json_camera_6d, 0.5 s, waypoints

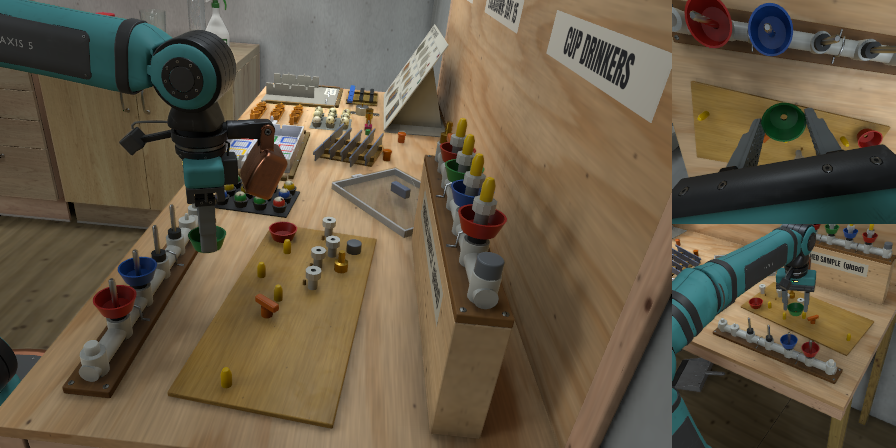R -182 11 721, -5 88 48, -28 -48 83, 52. Camera 496, 6 -87 -48
{"arm": {"position": [-0.182, 0.011, 0.721], "rotation": [-0.959, 0.088, -0.271, -0.280, -0.475, 0.834], "gripper": 0.052}}

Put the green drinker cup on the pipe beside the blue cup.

{"arm": {"position": [-0.269, -0.025, 0.756], "rotation": [-0.863, 0.195, -0.466, -0.501, -0.451, 0.739], "gripper": 0.049}}
